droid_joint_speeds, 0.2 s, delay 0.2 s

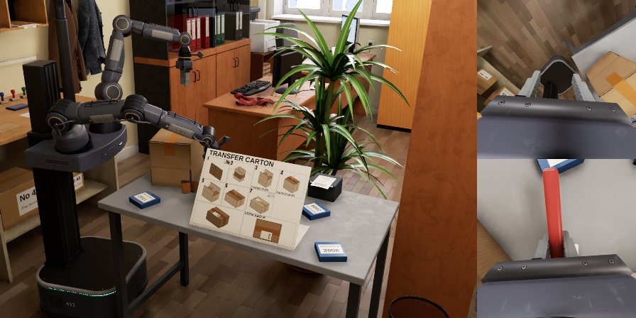R joints -2 80 14 40 -19 50 -50, 706 -31 60, 20 33 -92, 88 -47 2, 22. L joints 49 7 28 88 -20 81 19, 379 432 351, -2 -6 -100, 61 -79 4, 59. Torso joints 562. Base. Camera 1214 -1929 932, -21 90 -37, 97 23 2

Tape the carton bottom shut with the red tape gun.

[0.03, 0.12, -0.01, -0.08, 0.00, -0.03, -0.03, 1.00, 0.13, -0.10, -0.09, 0.19, 0.01, -0.24, -0.40, 0.46, 0.000, 0.000, 0.000, 0.00]
